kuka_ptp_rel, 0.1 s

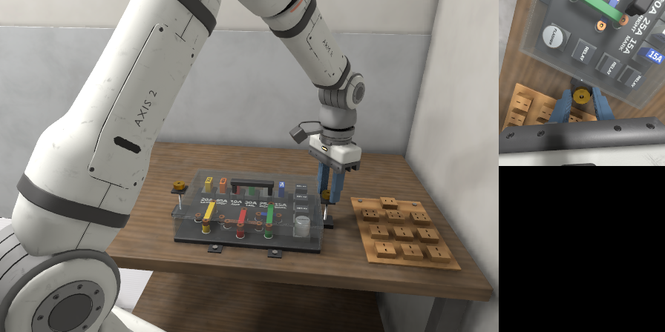R joints 17 30 100 0 50 -161, 577 -161 80, 0 0 -100, 59 81 0, 33. Torso joints 469. Base. Camera -94 -317 458, 80 42 -43, 47 -88 1

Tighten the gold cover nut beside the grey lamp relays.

PTP_REL {A1 -0.06, A2 -0.04, A3 -0.01, A4 -0.01, A5 0.05, A6 -0.03}
GRIP(14.6)
